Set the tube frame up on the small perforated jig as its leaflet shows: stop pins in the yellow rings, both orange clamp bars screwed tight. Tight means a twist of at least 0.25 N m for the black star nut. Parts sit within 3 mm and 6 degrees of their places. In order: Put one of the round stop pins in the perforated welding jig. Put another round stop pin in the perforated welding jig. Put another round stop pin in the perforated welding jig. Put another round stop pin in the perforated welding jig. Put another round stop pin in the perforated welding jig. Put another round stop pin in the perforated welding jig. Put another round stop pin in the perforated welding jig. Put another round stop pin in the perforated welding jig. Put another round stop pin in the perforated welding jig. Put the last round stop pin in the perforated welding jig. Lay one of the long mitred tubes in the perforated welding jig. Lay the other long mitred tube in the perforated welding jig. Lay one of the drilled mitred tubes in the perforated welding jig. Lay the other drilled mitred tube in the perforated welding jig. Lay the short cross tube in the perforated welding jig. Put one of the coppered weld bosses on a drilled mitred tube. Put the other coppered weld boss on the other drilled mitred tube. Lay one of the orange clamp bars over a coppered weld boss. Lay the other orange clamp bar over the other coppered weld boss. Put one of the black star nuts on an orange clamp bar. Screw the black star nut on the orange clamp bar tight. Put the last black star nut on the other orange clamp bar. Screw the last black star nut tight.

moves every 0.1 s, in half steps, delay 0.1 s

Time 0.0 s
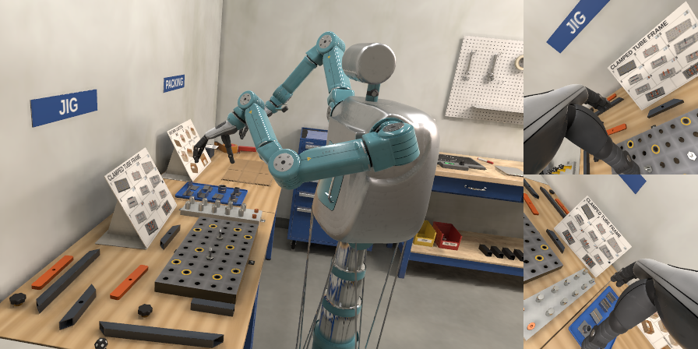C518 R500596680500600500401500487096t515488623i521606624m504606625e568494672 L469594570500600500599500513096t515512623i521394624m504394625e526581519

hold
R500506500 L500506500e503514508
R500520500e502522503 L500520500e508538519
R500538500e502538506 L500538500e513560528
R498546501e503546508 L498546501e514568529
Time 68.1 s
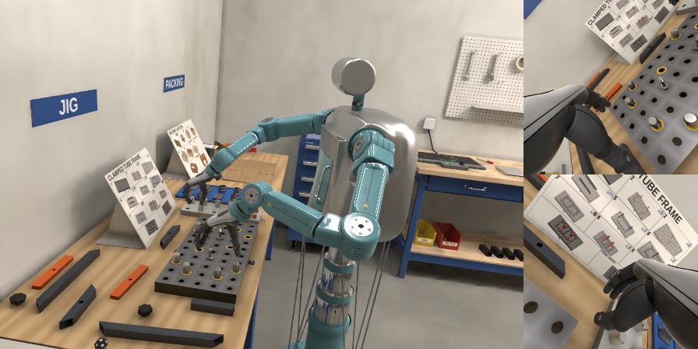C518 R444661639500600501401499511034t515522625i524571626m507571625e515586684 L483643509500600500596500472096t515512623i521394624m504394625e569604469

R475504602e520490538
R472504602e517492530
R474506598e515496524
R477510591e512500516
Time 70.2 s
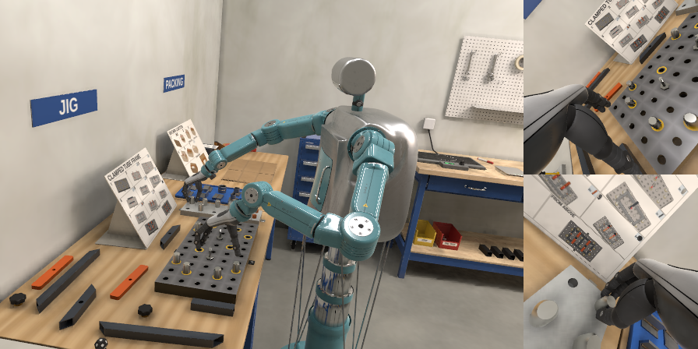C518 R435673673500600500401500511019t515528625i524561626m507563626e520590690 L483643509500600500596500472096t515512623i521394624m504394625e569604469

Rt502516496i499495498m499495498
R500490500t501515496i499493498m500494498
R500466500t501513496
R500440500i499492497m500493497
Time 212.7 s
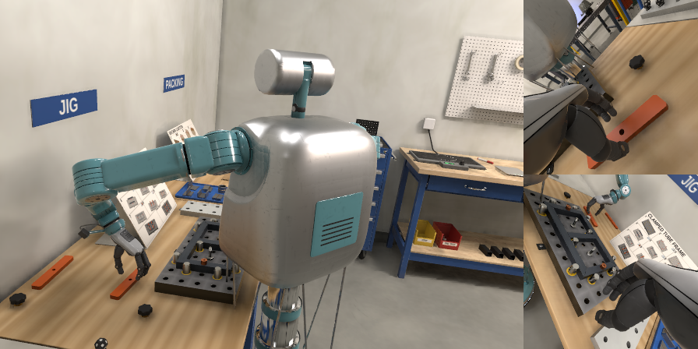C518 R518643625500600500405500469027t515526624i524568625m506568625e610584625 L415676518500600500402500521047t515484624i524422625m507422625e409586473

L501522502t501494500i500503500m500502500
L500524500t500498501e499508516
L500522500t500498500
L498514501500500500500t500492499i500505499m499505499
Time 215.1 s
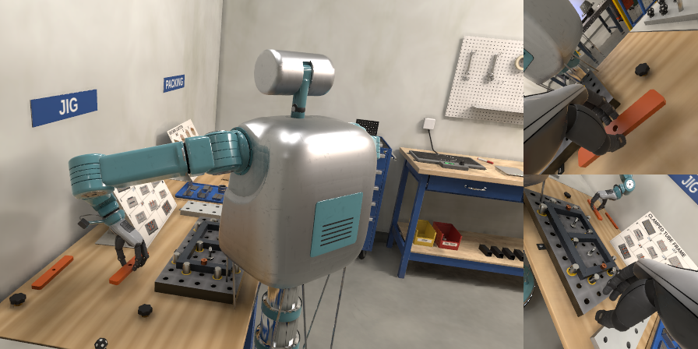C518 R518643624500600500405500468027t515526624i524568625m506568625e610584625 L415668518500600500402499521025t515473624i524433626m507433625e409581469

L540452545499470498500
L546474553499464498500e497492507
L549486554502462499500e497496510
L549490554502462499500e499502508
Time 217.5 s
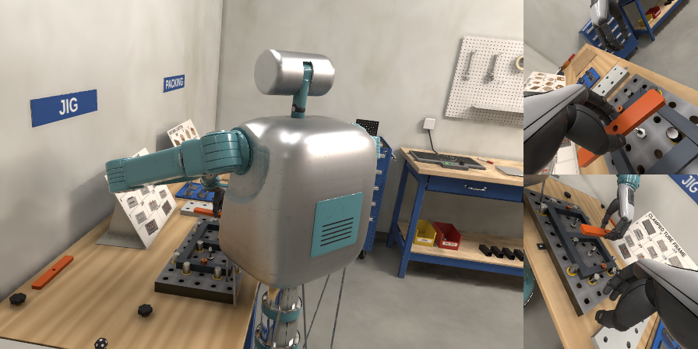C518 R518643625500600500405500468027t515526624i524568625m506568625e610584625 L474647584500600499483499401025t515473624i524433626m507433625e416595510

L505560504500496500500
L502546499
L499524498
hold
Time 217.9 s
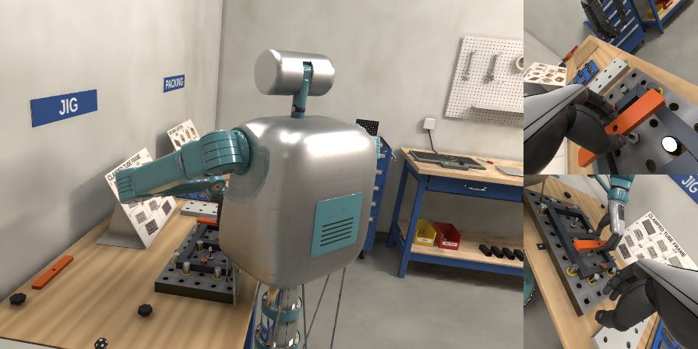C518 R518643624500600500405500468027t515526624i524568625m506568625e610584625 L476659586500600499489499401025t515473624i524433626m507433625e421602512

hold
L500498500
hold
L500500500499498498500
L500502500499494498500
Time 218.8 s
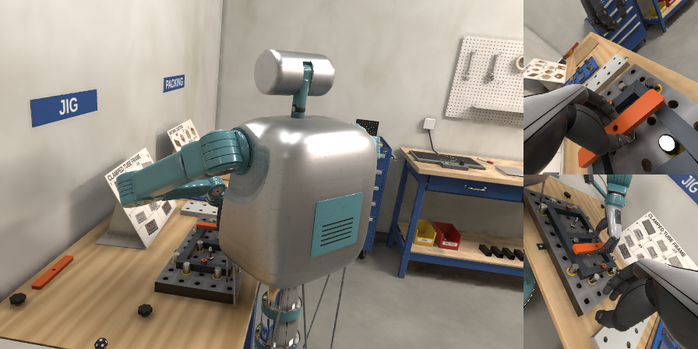C518 R518643625500600500405500468027t515526624i524568625m506568625e610584625 L476662586501600499491499400025t516473624i524433626m507433625e421604511

L502508499
L500508500
L500510500
L500508500
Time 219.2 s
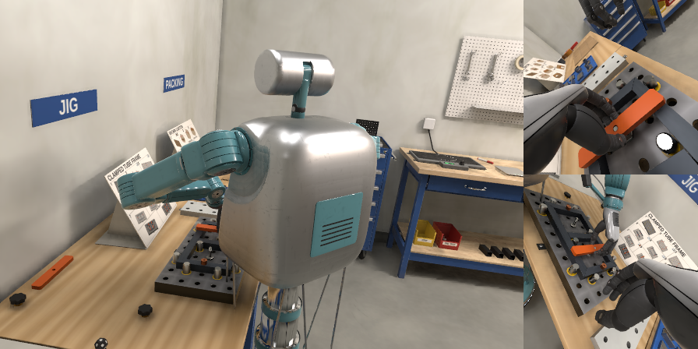C518 R518643624500600500405500468027t515526624i524568625m506568625e610584625 L476664586501600499491499400025t516473624i524433626m507433625e422605511

L500506500
L500502500
hold
hold
L500500500t501488497i499508498m499505498
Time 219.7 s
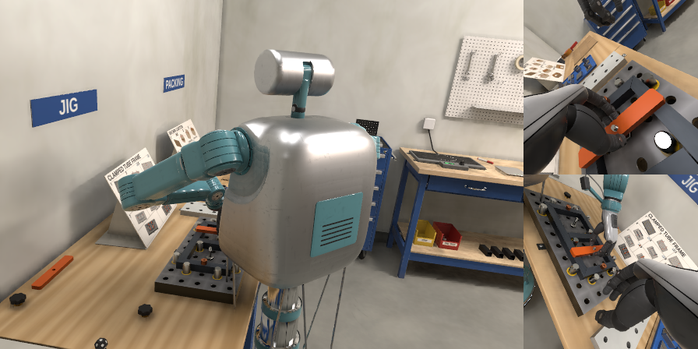C518 R518643624500600500405500468027t515526624i524568625m506568625e610584625 L476666586501600499491499400025t516473625i524433626m507433625e422606511

Lt500497500i500502500m500501500
Lt500501500i500499500m500499500
Lt500501500i500498500m500498500
Lt500501500i500498500m500498500
Lt500502500i500497500m500497500
Lt500506500i500493500m500494500
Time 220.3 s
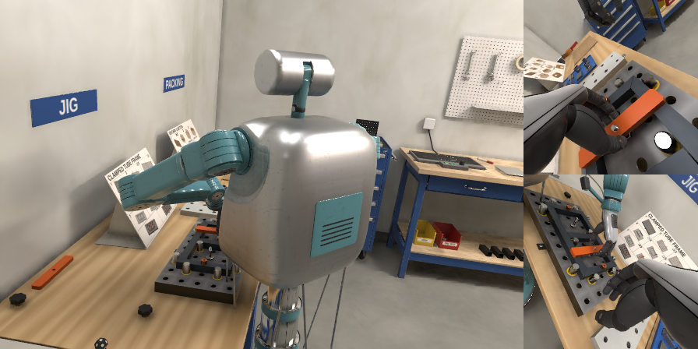C518 R518643624500600500405500468027t515526624i524568625m506568625e610584625 L476666586501600499491499400030t516476625i524431626m506431625e422606511

Lt500507499i500492499m500493499
Li499495499m500495500
Lm500498500
Lt499501500
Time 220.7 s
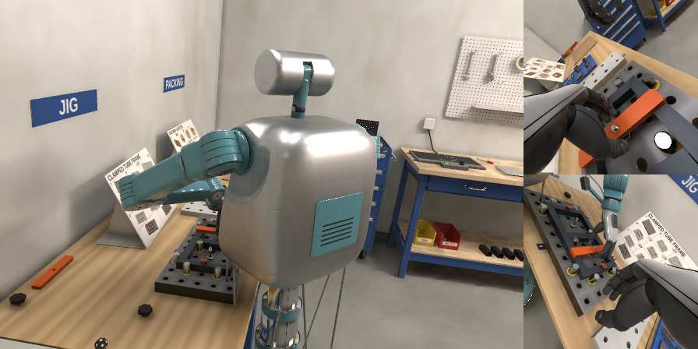C518 R518643624500600500405500468027t515526624i524568625m506568625e610584625 L476666586501600499491499400044t516482624i524423625m506424625e422606511

hold
L500492500e496488505
L500468500
L492448496500498500500
L470452482498490501500
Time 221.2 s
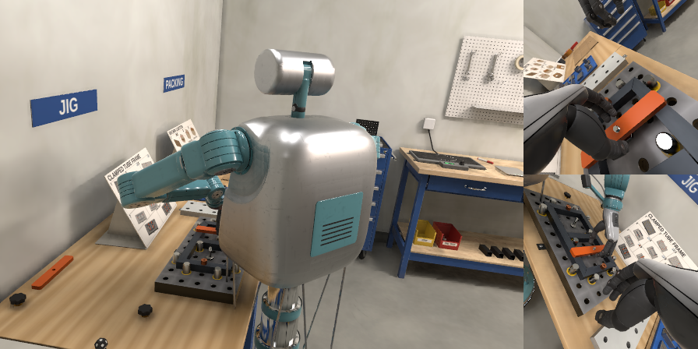C518 R518643624500600500405500468027t515526624i524568625m506568625e610584625 L476663586501600499491499400044t515483624i523423625m506424625e422604511

L443470469497480500500
R500500500 L419492457499470498500
L405506450500464500500
L401512448501462502500e476484419
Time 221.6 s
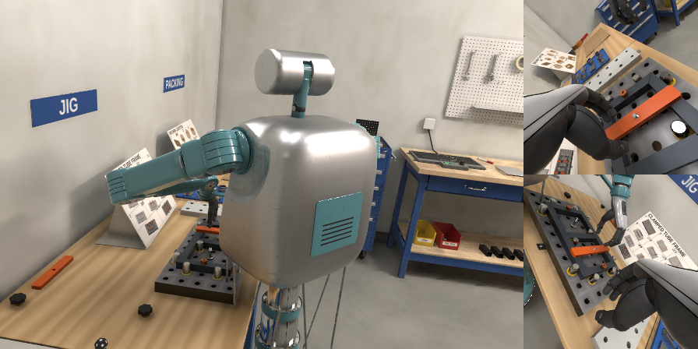C518 R518643625500600500405500468027t515526624i524568625m506568625e610584625 L465656581501600498505498400044t515483624i523423625m506424625e416600503

L401512448500464500500
L400512447500464500500
L400514447500462500500
L401514446498462501500
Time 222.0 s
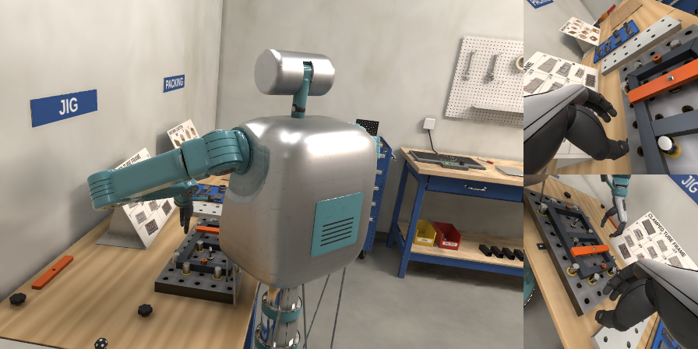C518 R518643625500600500405500468027t515526624i524568625m506568625e610584625 L447658571502600499529499404044t515483624i523423625m506424625e412596485

L400512447500464503500
L399512450500464503500e497470448
L401514448500462500500
L401514448500462500500
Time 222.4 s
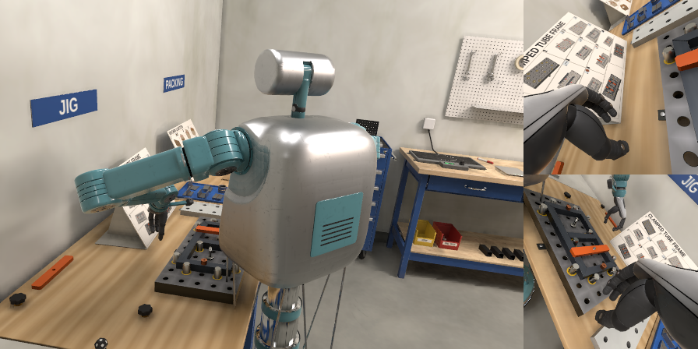C518 R518643625500600500405500468027t515526624i524568625m506568625e610584625 L423661558501600500556499417044t515483624i523423625m506424625e411591472

L400514447500464500500
L400512447500464503500
L400512447500462503500
L401512448500462500500
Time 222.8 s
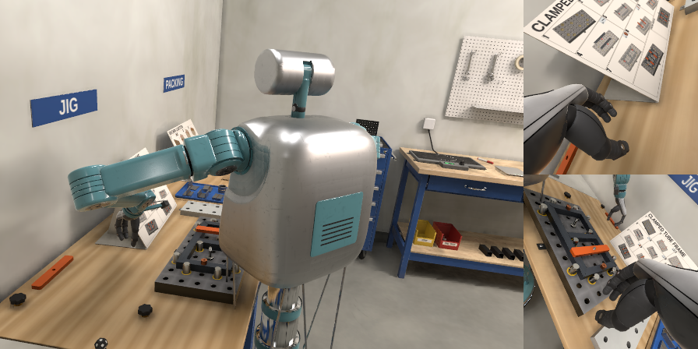C518 R518643625500600500405500468027t515526624i524568625m506568625e610584625 L401664547501600500577499436044t515483624i523423625m506424625e412587463

L401512448500464500500
L401512448498464501500e498490497
L400512447500462503500
L401512448501462502500
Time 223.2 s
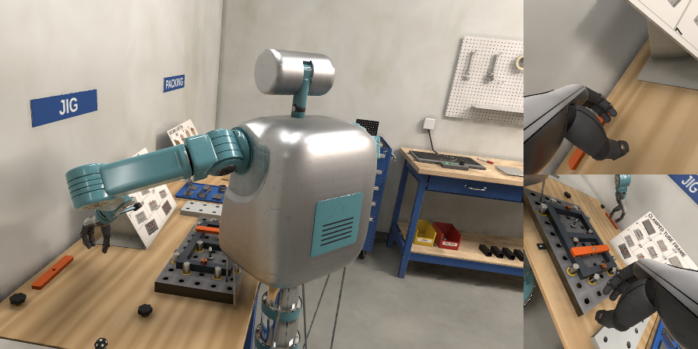C518 R518643624500600500405500468027t515526624i524568625m506568625e610584625 L380667535501600500591499459044t515483624i523423625m506424625e412585461

L406514449500464500500
L413516455498468501500
L429520463500474503500
L459530478500484503500
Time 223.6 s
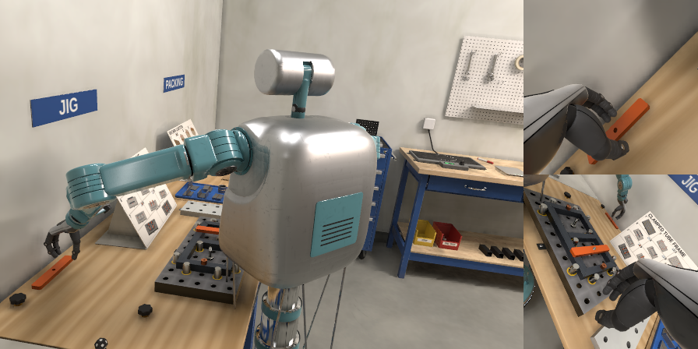C518 R518643625500600500405500468027t515526624i524568625m506568625e610584625 L362669526501600500598499482044t515483624i523423625m506424625e412586463

L484534492
L497522500
L500508500500500500500
hold
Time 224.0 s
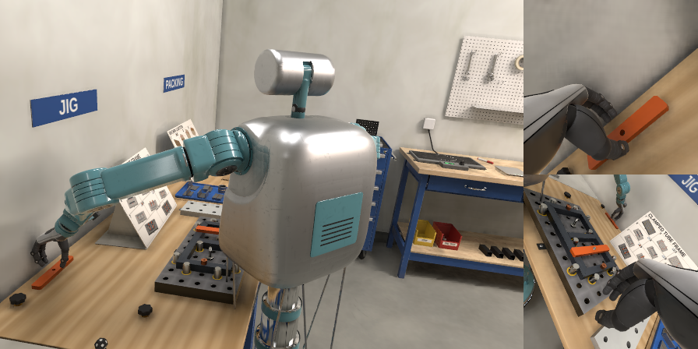C518 R518643625500600500405500468027t515526624i524568625m506568625e610584625 L354675522500600500600500492044t515483624i523423625m506424625e412590466

hold
L501512502t500497500i500503500m500503500
L502522499t500495500i500502500m500502500
L502526499t500498500
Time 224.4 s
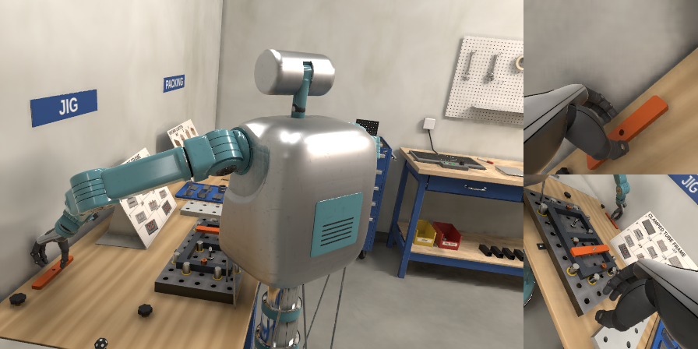C518 R518643625500600500405500468027t515526624i524568625m506568625e610584625 L354676522500600500600500492043t515482624i523424625m506424625e412590467

L500522500t500497500i500502500m500502500
L500514500t501491499i500505500m500505499
Lt500499500i500501500m500501500
Lt500503500
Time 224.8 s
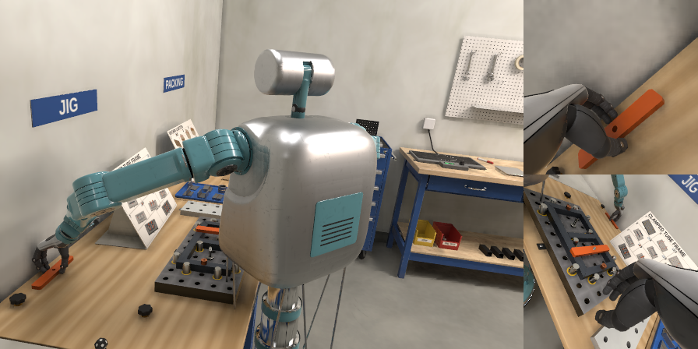C518 R518643625500600500405500468027t515526624i524568625m506568625e610584625 L354681522500600500600500492034t515477624i523427625m506428625e413593468

hold
Lt500498500i500503500m500502500
Lt500496500i500505500m500505500
Lt500496500
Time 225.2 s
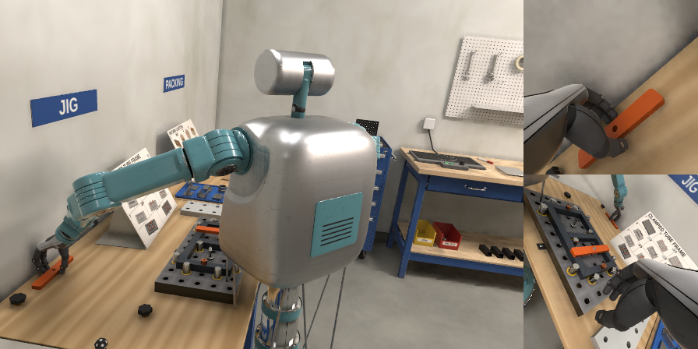C518 R518643625500600500405500468027t515526624i524568625m506568625e610584625 L354681521500600500600500492036t515479624i523428625m506428625e413593468

Lt500496500i500505500m500505500
Lt500496500i500505500m500505500
Lt500501500i501500500m500501500
Lt500494499i500502499m500503499
Lt501486496i499506498m500506497
L503496500t501482495i499508498m499508497
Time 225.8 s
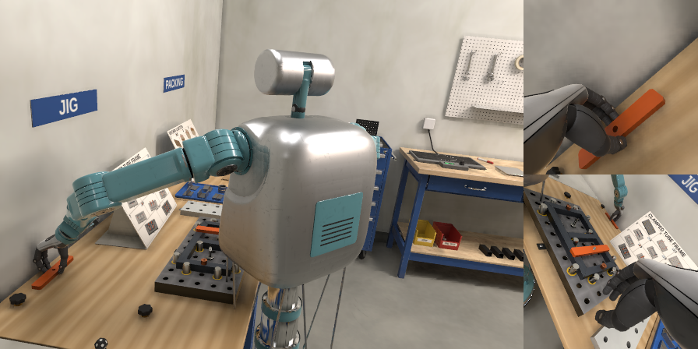C518 R518643625500600500405500468027t515526624i524568625m506568625e610584625 L354681521500600500600500492028t515475624i524432625m507433626e413593468

L508478504500504500500i499508498
L519456509500508500500t501483496i499509498m499509497e493468480
L542452517500520500500
L568462525500530500500
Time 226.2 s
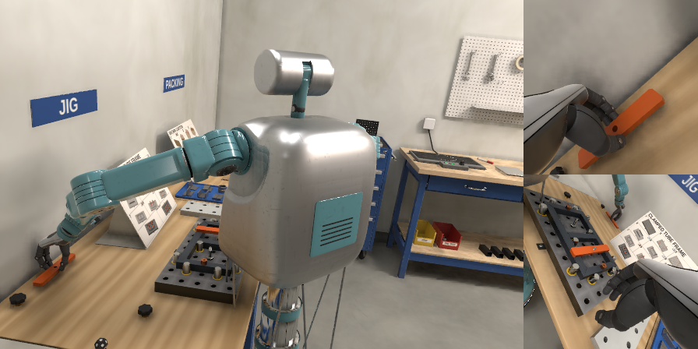C518 R518643625500600500405500468027t515526624i524568625m506568625e610584625 L356677522500600500599500489025t515473624i524433625m506433625e412590466

L579472531500536500500
L582474535500538500500
L583476533500538500500
L583476533502538499500
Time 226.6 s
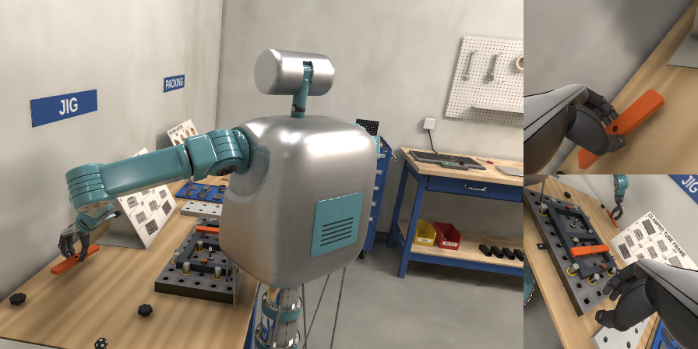C518 R518643625500600500405500468027t515526624i524568625m506568625e610584625 L369671528500600500595500468025t515473624i524433625m506433625e413585460

L583478533500538500500
L583478533499538498500
L583478533499538498500
L582478532502538499500
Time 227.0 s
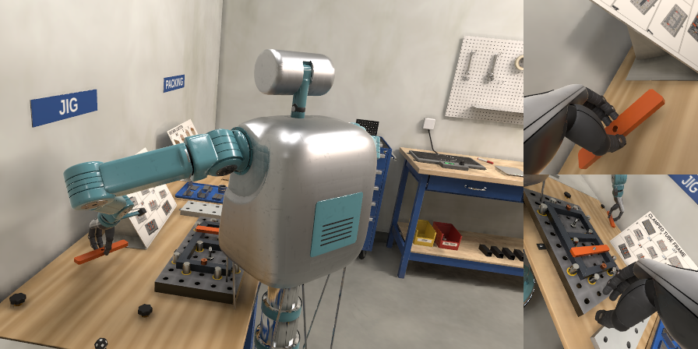C518 R518643625500600500405500468027t515526624i524568625m506568625e610584625 L387667535499600500582501443025t515473624i524433625m506433625e413583457

L585478532502538499500
L583478533499536498500
L583478533499536498500e495502516
L583478533500538500500e493502517
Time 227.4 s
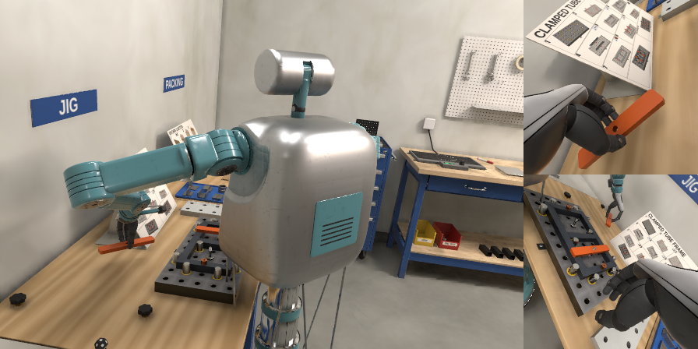C518 R518643624500600500405500468027t515526624i524568625m506568625e610584625 L407662543500600500561500421025t515473624i524433625m506433625e413583457

L583478533502538499500e494506519
L582478532502536499500e494508526
L573478529500534500500
L566482526500530500500
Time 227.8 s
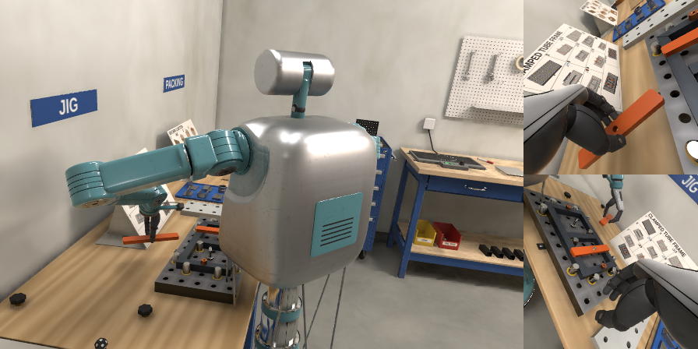C518 R518643625500600500405500468027t515526624i524568625m506568625e610584625 L425658550500600500537500407025t515473624i524433625m506433625e412584462

L551486520499524498500
L538488515499516498500
L520492508502508499500
L507496503502504499500
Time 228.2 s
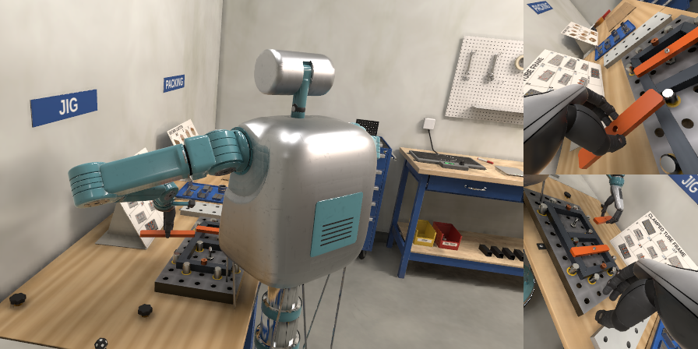C518 R518643625500600500405500468027t515526624i524568625m506568625e610584625 L436655554500600499520500402025t515473624i524433625m506433625e411586467

hold
hold
B500500501
B498498510
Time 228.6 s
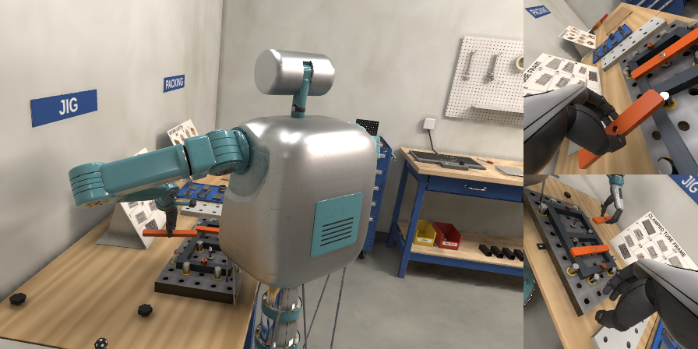C518 R518643625500600500405500468027t515526624i524568625m506568625e610584625 L437655554500600500518500402025t515473624i524433625m506433625e411586467

B494495527
L502496499 B489491544
B486489555
B486489559
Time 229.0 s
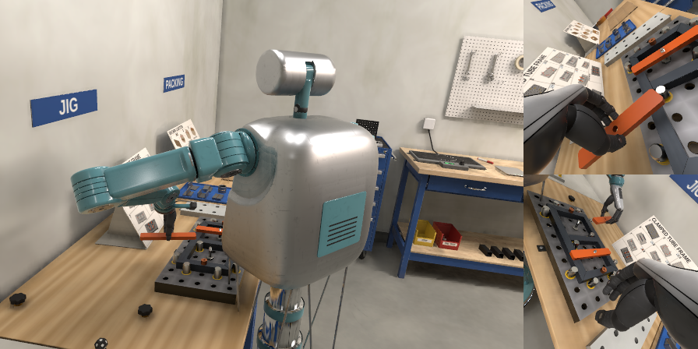C518 R513643623500600500408500461027t515526624i524568625m506568625e605584630 L437655547500600500525500403025t515473624i524433625m506433625e418586457

B487490556
B490491546
B493494530
hold
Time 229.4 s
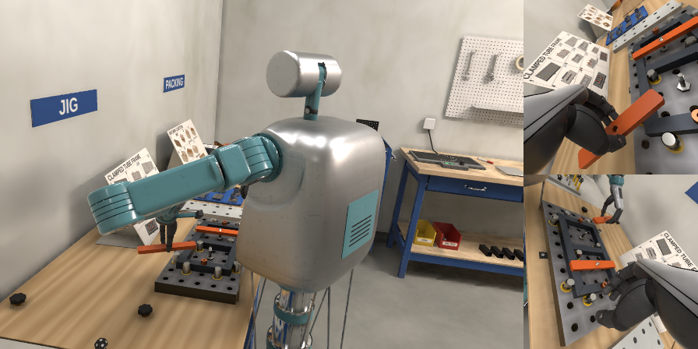C518 R503643616500600500415500447027t515526624i524568625m506568625e592584639 L441655528500600500541500409025t515473624i524433625m506433625e437586437

hold
hold
hold
hold
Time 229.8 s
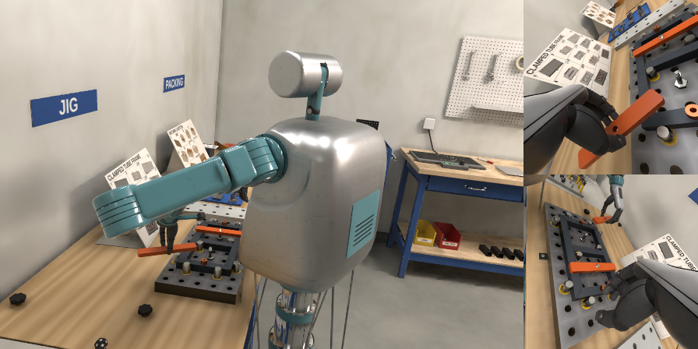C518 R502643615500600500416500445027t515526624i524568625m506568625e590584639 L441655527500600500543500410025t515473624i524433625m506433625e439586435

hold
hold
L502498503500502500500
L517496513500508500500
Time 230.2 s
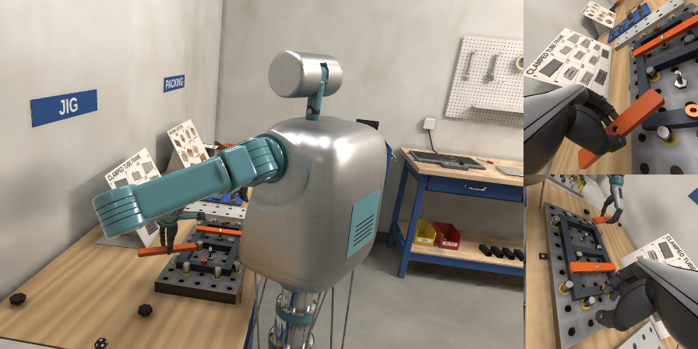C518 R502643615500600500416500445027t515526624i524568625m506568625e590584639 L441655527500600500543500410025t515473624i524433625m506433625e439586435

L534496523500516500500
L550496535500526500500t502482495i498509498m500509497
L559498544500530500500
L566498546500534500500
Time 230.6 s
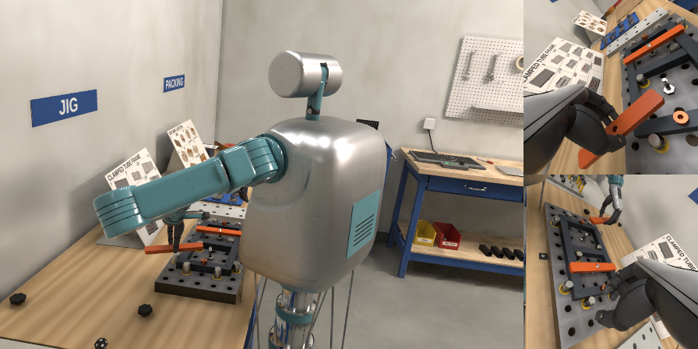C518 R502643615500600500416500445027t515526624i524568625m506568625e590584639 L448655531500600500532500405025t515473624i524433625m506433625e438589439

L568498547500534500500
L567496548500534500500
L564496547500534500500e487514567
L558498542500530500500e489510563
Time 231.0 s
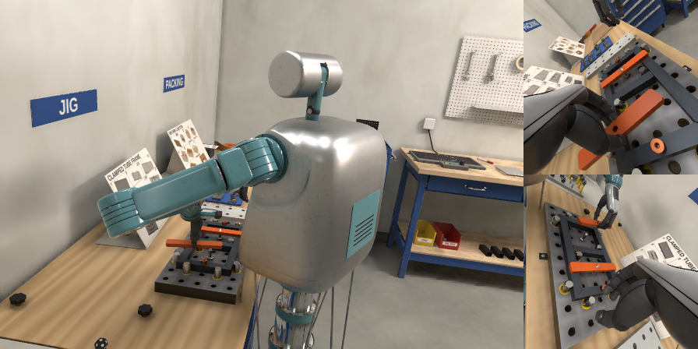C518 R502643615500600500416500445027t515526624i524568625m506568625e590584639 L462655541500600500508500400025t516473624i523433626m506434625e435594451

L549502536500524500500e494510554
L532516521500516500500e502512533
L514524509502508499500e505514514
L504520502e504510502
